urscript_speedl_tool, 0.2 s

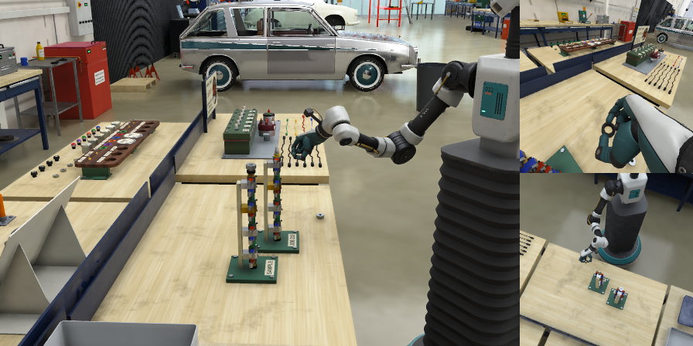R 120 579 1841, -47 87 -17, -34 0 94, 12, tips 17 26 106, 18 63 108, 6 44 68, -10 41 61, -21 40 55. Base. Camera 1587, 0 32 95, 100 1 0

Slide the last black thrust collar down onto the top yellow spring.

speedl(in_tool([0.171, -0.154, -0.046, 0.11, -0.03, -0.14]), a=5)
rq_move(226)
set_thumb([0.000, 0.000, 0.000])
set_index([0.000, 0.000, 0.000])
set_middle([0.000, 0.000, 0.000])
set_ring([0.000, 0.000, 0.000])
set_little([0.000, 0.000, 0.000])
set_base([0.000, 0.000, 0.00])
